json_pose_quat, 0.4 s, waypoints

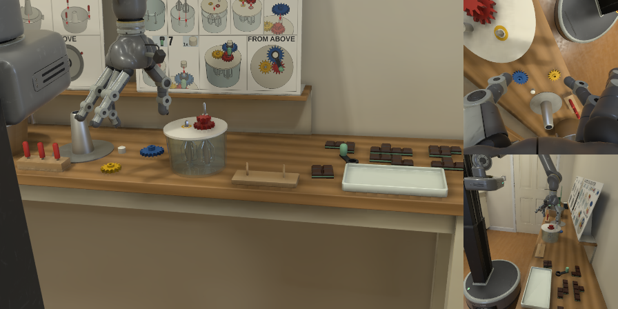R 565 -60 137, -3 3 -100, -76 65 4, 104, tips 0 -69 176, 30 124 157, 0 58 178, -30 125 157. Camera -629 -432 523, 92 13 -38, 12 -99 -5
{"arm": {"position": [0.565, -0.060, 0.137], "rotation": [0.008, 0.420, -0.907, -0.019], "gripper": 0.104, "thumb": [0.000, -0.069, 0.176], "index": [0.030, 0.124, 0.157], "middle": [0.000, 0.058, 0.178], "ring": [-0.030, 0.125, 0.157]}}

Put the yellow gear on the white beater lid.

{"arm": {"position": [0.556, 0.005, 0.068], "rotation": [0.010, 0.474, -0.881, -0.015], "gripper": 0.073, "thumb": [0.000, -0.056, 0.176], "middle": [0.000, 0.038, 0.166]}}
